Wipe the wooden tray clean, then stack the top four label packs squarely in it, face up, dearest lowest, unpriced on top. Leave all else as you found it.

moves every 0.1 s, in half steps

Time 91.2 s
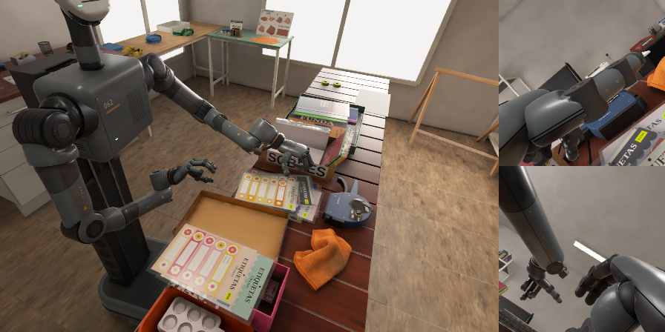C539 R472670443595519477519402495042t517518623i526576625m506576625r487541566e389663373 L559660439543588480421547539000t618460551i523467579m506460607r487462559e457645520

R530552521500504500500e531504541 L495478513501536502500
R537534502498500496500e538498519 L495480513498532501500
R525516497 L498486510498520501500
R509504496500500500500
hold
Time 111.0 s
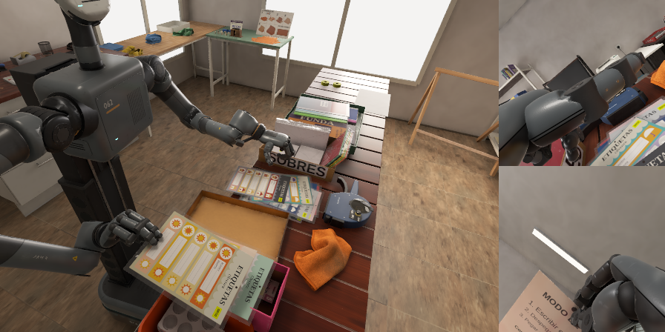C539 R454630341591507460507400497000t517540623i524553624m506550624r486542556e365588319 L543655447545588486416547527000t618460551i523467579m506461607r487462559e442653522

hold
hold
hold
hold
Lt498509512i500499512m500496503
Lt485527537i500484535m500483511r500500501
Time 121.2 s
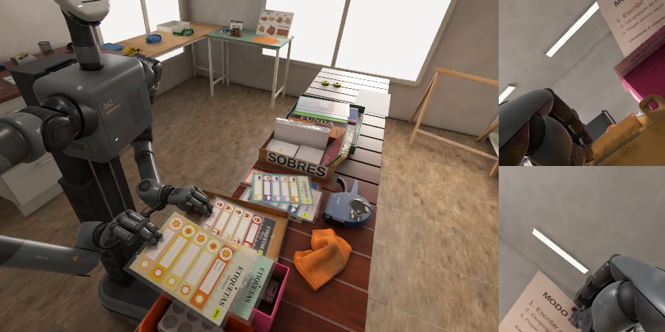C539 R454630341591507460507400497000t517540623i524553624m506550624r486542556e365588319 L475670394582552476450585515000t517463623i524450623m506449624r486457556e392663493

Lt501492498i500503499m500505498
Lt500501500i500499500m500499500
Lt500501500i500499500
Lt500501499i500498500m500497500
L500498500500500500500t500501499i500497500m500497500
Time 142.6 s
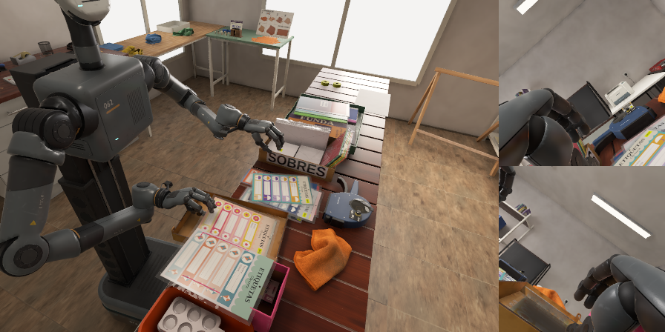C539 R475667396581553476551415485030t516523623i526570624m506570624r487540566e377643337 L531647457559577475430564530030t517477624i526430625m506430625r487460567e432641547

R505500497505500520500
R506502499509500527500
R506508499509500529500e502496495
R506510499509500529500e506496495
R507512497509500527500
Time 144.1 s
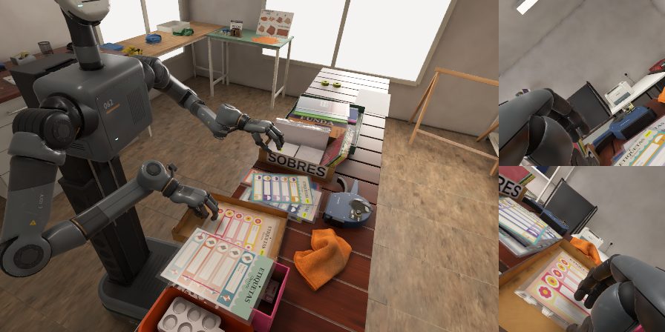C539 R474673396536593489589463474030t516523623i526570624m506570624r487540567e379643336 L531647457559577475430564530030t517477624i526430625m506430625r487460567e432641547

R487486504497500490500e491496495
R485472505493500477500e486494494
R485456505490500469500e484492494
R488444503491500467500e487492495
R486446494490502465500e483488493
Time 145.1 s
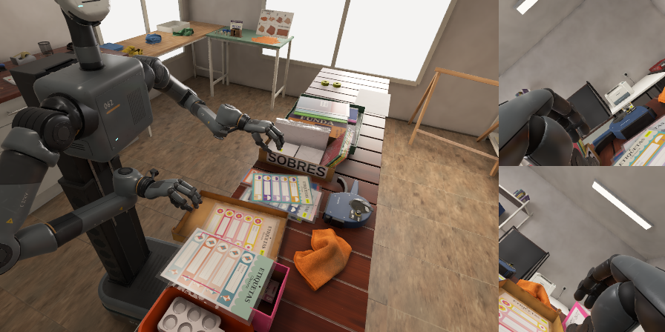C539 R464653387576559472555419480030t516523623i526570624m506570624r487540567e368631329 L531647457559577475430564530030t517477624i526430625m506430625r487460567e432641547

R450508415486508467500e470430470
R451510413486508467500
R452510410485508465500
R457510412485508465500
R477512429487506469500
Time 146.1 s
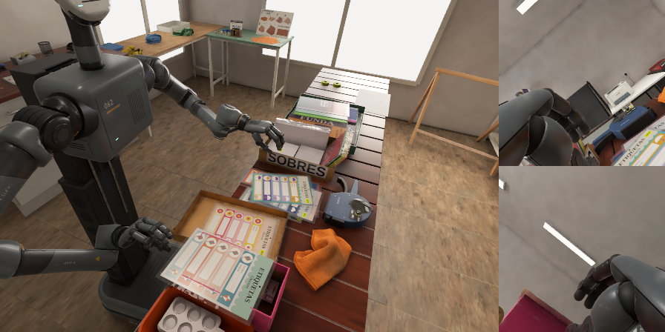C539 R453656357590514460513401494030t516523623i526570624m506570624r487540567e363619324 L531647457559577475430564530030t517477624i526430625m506430625r487460567e432641547

R516500492502502504500t500501500m500499500
R534500483503502505500t500505500i500496500m500495500
R540500481
R536500483502500504500t500504500m500495500
R531500487t500504500i500496500m500495500
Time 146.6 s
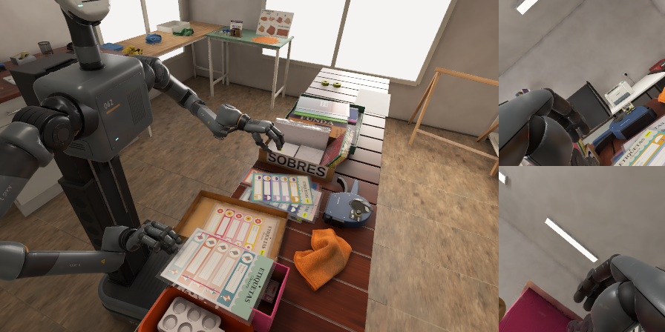C539 R460656353590517459516402493022t516528623i525566624m506565624r487540567e365619324 L531647457559577475430564530030t517477624i526430625m506430625r487460567e432641547

R525500488m500495500
R514500493t500504500i500496500m500495500
Rt500504500i500496500m500495500
R500500500t500504500i500496500m500495500
Rt500504500i500496500m500495500
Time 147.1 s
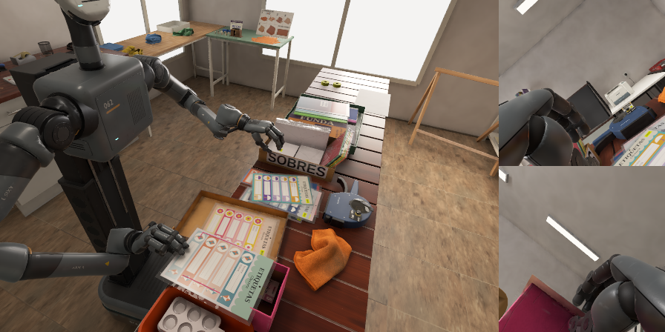C539 R464656352589518459516402493010t517533623i525561624m506558625r487540567e366620324 L531647457559577475430564530030t517477624i526430625m506430625r487460567e432641547

Rt500504500i500496500m500495500
Rt500504500i500496500m500499500
Rt500504500i500496500
R500498500t500504500i500496500m500501499
R498488501t500504500i500495500
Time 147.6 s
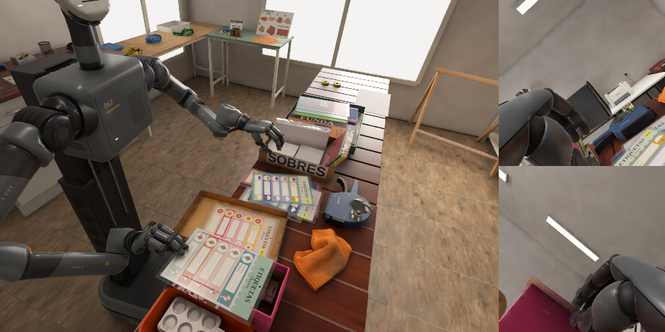C539 R464656352589518459516402493001t517538624i524556625m506556625r487540567e366619323 L531647457559577475430564530030t517477624i526430625m506430625r487460567e432641547

R496476502499500498500t501504498i500498499m500497498
R495468503498500496500t502517493i499492496m500491496r500500498
R493460503498500496500t504528486i499487493m500486493r500500497e502474490
R493452503497500493500t504530485i499485493m500486493e501470488
R495444504496500491500r500500497e502470490
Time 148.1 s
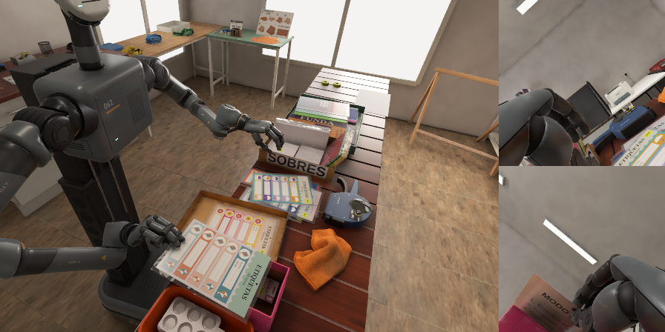C539 R462647352590515459513401494000t516541622i524554624m506553623r487540564e366614321 L531647457559577475430564530030t517477624i526430625m506430625r487460567e432641547

R496442511495500489500r500500497
R500444522495500489500i499485493
R510462544497496495500t505527486r500500497
R520480564499492498500
R525490579500492500500
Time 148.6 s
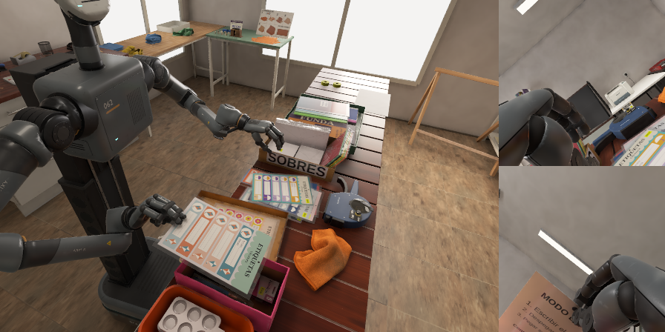C539 R464635361592508461507400497000t516542622i524554624m506554624r487540560e368614321 L531647457559577475430564530030t517477624i526430625m506430625r487460567e432641547

R528496586500492500500r500501497
R529496588500490500500
R529498588501490502500e538564528
R527504583501490502500e539560530
R523514571501490502500m500486492r500501499e534552530
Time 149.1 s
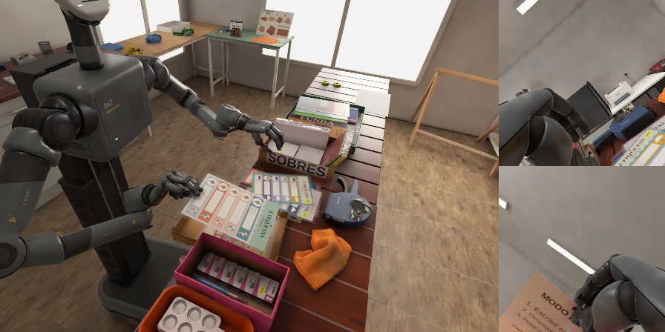C539 R471634384594509467508400497000t516542622i524554624m506554624r487541557e376633329 L531647457559577475430564530030t517477624i526430625m506430625r487460567e432641547

R519528553502494504500
R515542540501496506500
R510552526502498508500
R508554516
R503536507502500504500
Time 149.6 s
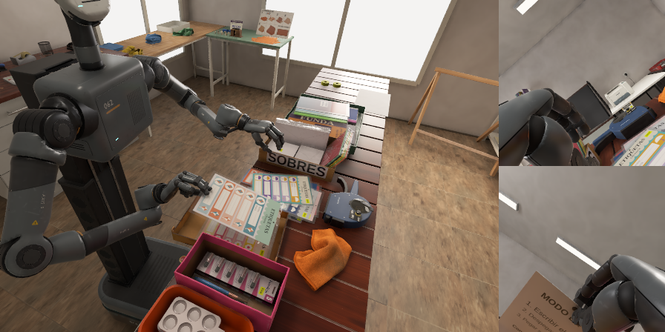C539 R475646394595513470512401496000t516542622i524554624m506554624r487542556e380643336 L531647457559577475430564530030t517477624i526430625m506430625r487460567e432641547

R501514502
hold
hold
R500520500501500506500
R500540500503500510500
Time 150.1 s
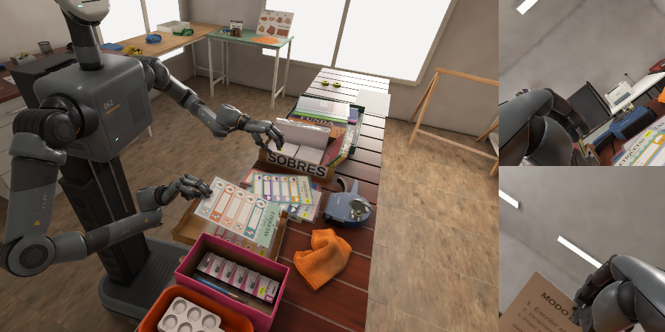C539 R475649395594516470515401495000t516542622i524554624m506554624r487542556e380644337 L531647457559577475430564530030t517477624i526430625m506430625r487460567e432641547

R498548501503502510500
R498546501503502512500
R498536501504502513500
R499526503506500517500
R498520501507500519500
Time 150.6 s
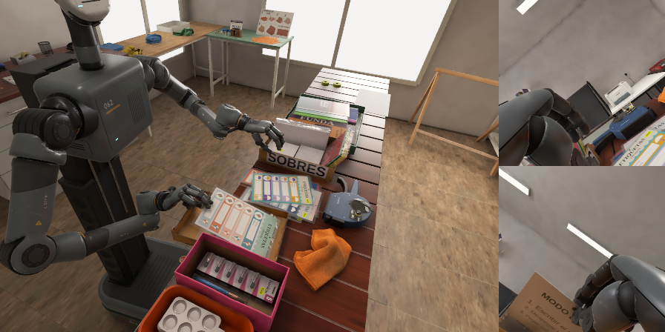C539 R475660395591528470527404492000t516542622i524554624m506554624r487542556e378646340 L531647457559577475430564530030t517477624i526430625m506430625r487460567e432641547

R497518499508500521500
R498514501509500522500
R496512502509500522500
R496512502509500522500e491494495
R498510501506500522500e496494495
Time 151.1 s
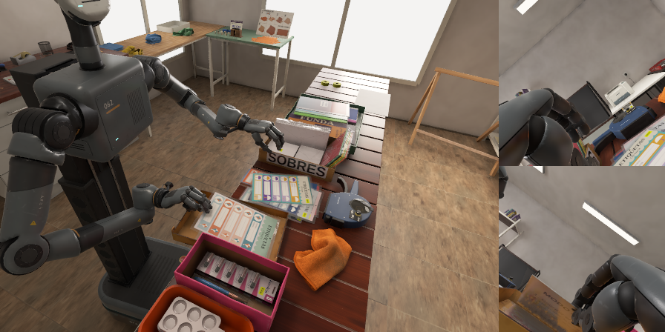C539 R474665395584548473545412485000t516541623i524553624m506554623r487542556e375645339 L531647457559577475430564530030t517477624i526430625m506430625r487460567e432641547

R498506501504500513500
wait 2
R500500500501500502500
hold
Rt504523490i499490496m500489495r500501500
Rt501508497i500497498m500496498r500501500
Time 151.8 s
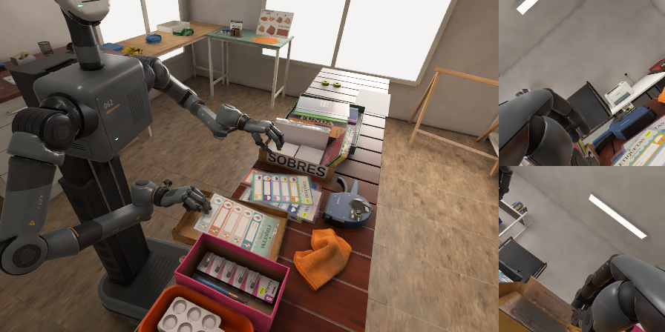C539 R474666396581553473550415484000t516540623i524553624m506554623r486543556e374644339 L531647457559577475430564530030t517477624i526430625m506430625r487460567e432641547

Rt500499500i500501500m500501500r500499500
Rt500499500i500501500r500499500
Rt500499500i500502500m500503500
Rt500499499i500502500m500503500
Rt500494499i501506500m500507500r500500502
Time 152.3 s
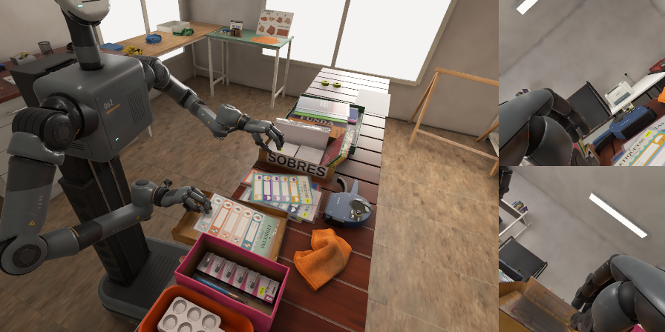C539 R474666396580553474551415483003t516537623i524556623m506557623r487542556e374644339 L531647457559577475430564530030t517477624i526430625m506430625r487460567e432641547

Rt500487500i501513501m500512501r500499505
Rt501487501i501513501m500512501r500499507
Rr500498506
Rr500499505
Rt500499500
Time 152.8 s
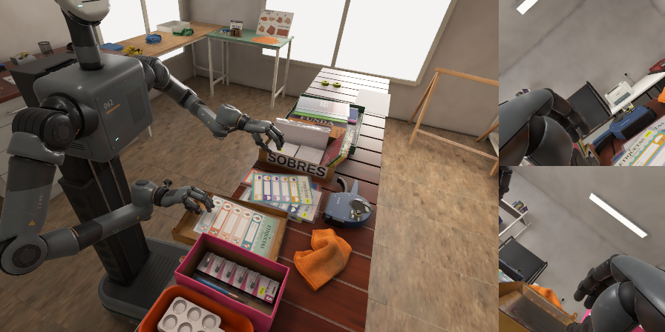C539 R474666396580553474551415483030t517523624i526569625m506569624r487540565e374644339 L531647457559577475430564530030t517477624i526430625m506430625r487460567e432641547

Ri500501500m500501500r500500502
Re477510516
Rr500500501e451520532
Re440522542
Re440520547
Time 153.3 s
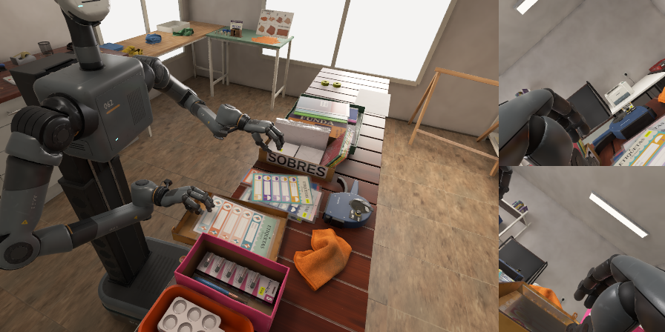C539 R474665396580553473551415483030t517523623i526570625m506570624r487540566e366648344 L531647457559577475430564530030t517477624i526430625m506430625r487460567e432641547

Re443518552
Re445516556
R499502498501500502500e447512557
R501504497505500511500e456510552
R504506498509500522500
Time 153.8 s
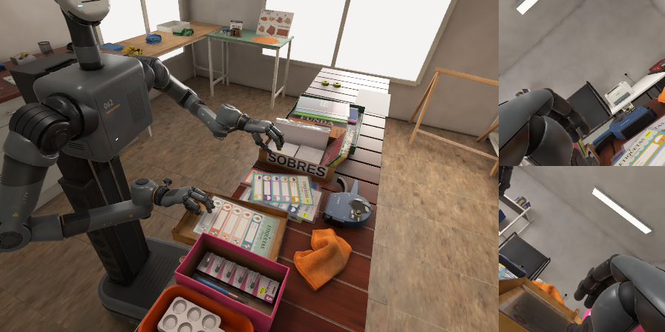C539 R474666395577559474556419481030t517523623i526570625m506570624r487540566e352652359 L531647457559577475430564530030t517477624i526430625m506430625r487460567e432641547

R505508497509500529500
R506510499509500529500
R508512498511500528500
R508510498510500526500
R505510497508500525500
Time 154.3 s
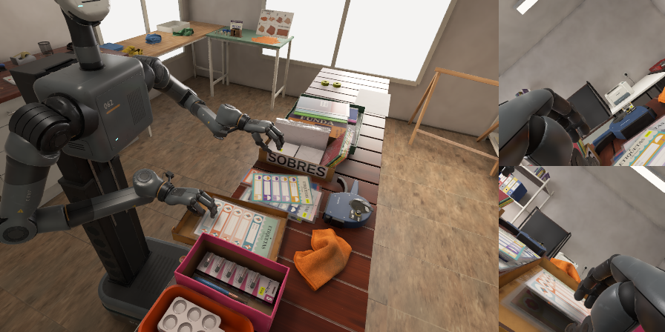C539 R475670395559579481574438475030t517523623i526570625m506570624r487540566e350654367 L531647457559577475430564530030t517477624i526430625m506430625r487460567e432641547

R505510497508500525500
R506508499508500525500
R504504500507500523500
R498502501508500521500
R490500503506500517500
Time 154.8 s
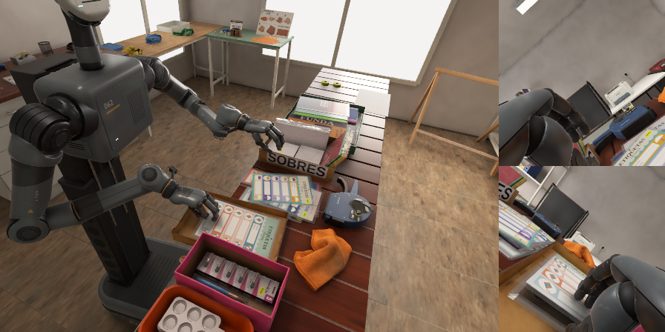C539 R475672395541590487586457472030t517523623i526570625m506570624r487540566e355658370 L531647457559577475430564530030t517477624i526430625m506430625r487460567e432641547

R485500505504500513500
R483500506503500510500
R485498505
R487492504499502498500
R487480504496502487500
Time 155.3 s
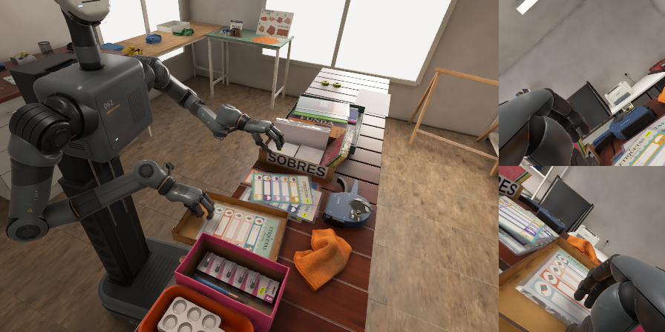C539 R471671396537592487587461471030t517523623i526570625m506570624r487540566e354657371 L531647457559577475430564530030t517477624i526430625m506430625r487460567e432641547

R485466505492500475500
R487452504489500468500
R489442501487500464500
R482446491487498464500e464468466
R472454478487498464500e458452449
